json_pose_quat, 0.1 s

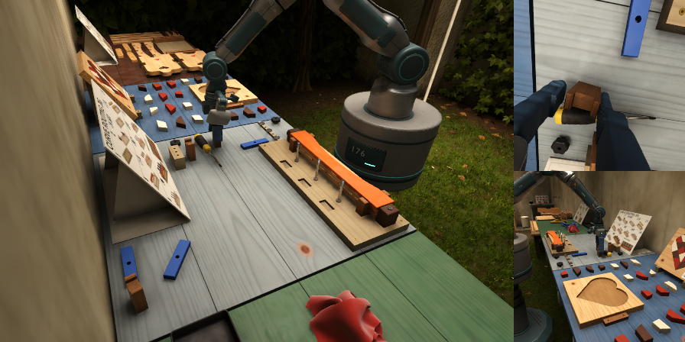R 500 -402 44, 0 -1 -100, 49 87 -1, 53. Base. Camera 1156 344 597, -62 -53 -58, -66 75 3
{"arm": {"position": [0.500, -0.402, 0.044], "rotation": [0.001, 0.254, 0.967, -0.006], "gripper": 0.053}, "base": [0.000, 0.000, 0.000]}

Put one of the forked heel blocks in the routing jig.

{"arm": {"position": [0.500, -0.402, 0.043], "gripper": 0.013}}
